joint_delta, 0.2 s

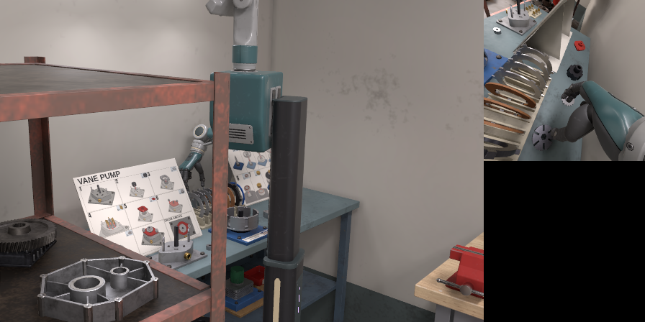R joints 6 57 -5 75 89 -82 -71, 408 -426 105, -20 -2 -98, 47 87 -11, 66, tips 15 6 124, 24 87 125, 6 88 125, -10 40 66, -21 39 60. Torso joints 899. Base. Camera -485 1477 706, 33 -92 -23, -94 -35 3

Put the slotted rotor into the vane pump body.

R562482461380506435344501t500499500i500500500m500500500r500500500l500500500 B500500500
